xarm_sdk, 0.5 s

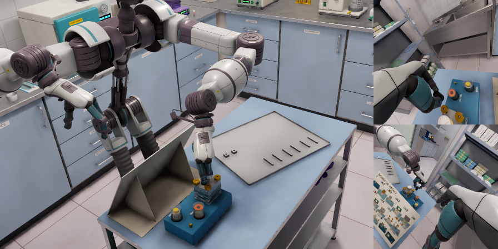R 447 -499 464, -1 1 -100, 94 35 0, 119, tips 21 -14 152, 30 130 154, 6 130 155. L 686 -243 221, -1 1 -100, -75 66 1, 7, tips 21 -38 153, 24 -74 155, 9 -56 78. Base. Camera 1390 -997 1075, -60 60 -53, 74 67 -8
right.set_servo_cartesian([447.3, -498.9, 464.4, -179.7, -0.5, 110.5])
right.set_gripper_position(850)
right.move_thumb(21.3, -13.6, 151.9)
right.move_index(29.9, 129.6, 153.6)
right.move_middle(5.8, 130.3, 154.5)
left.set_servo_cartesian([686.1, -243.3, 221.1, 179.4, 0.2, -131.4])
left.set_gripper_position(50)
left.move_thumb(21.4, -37.6, 152.8)
left.move_index(24.0, -74.0, 155.1)
left.move_middle(9.1, -56.0, 78.2)
base.move(0.0, 0.0, 0.0)

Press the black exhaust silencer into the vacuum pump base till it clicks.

right.set_servo_cartesian([447.2, -498.9, 464.7, -179.9, -0.6, 110.5])
right.move_thumb(21.2, -13.5, 151.9)
right.move_index(30.0, 129.5, 153.6)
right.move_middle(5.7, 130.2, 154.5)
left.set_servo_cartesian([701.8, -339.9, 149.8, 179.8, 0.0, -131.0])
left.set_gripper_position(0)
left.move_thumb(25.4, -50.7, 149.8)
left.move_index(26.1, -60.0, 150.7)
left.move_middle(9.1, -56.1, 78.1)
base.move(0.1, 0.0, 0.0)
